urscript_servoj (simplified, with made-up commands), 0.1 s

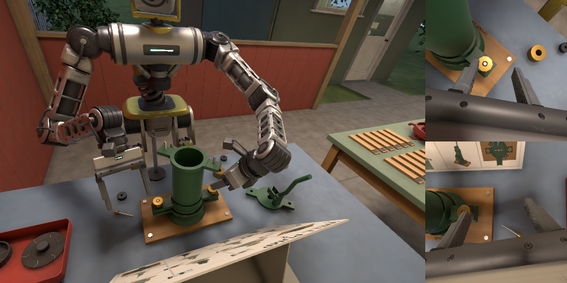R joints 18 28 -27 124 21 -91 27, 457 -160 116, 57 12 -81, 20 -98 0, 88. L joints 67 18 -65 56 94 -107 -114, 466 98 112, -50 -28 -82, -48 88 0, 54. Torso joints 400. Base. Camera 846 -137 570, -73 36 -58, 37 92 11
right: servoj([0.3134, 0.4871, -0.4712, 2.1688, 0.3653, -1.5857, 0.4791])
right: rq_move(52)
left: servoj([1.1625, 0.3126, -1.1327, 0.9701, 1.6420, -1.8630, -1.9828])
left: rq_move(129)
set_torso([0.400])
set_base([0.000, 0.000, 0.0000])

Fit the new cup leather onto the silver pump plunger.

right: servoj([0.3051, 0.5647, -0.3544, 2.1014, 0.4467, -1.5201, 0.4384])
left: servoj([1.0256, 0.5563, -1.0426, 1.3449, 1.7153, -1.7266, -1.6389])
left: rq_move(108)
set_torso([0.399])
set_base([0.000, 0.000, -0.0001])
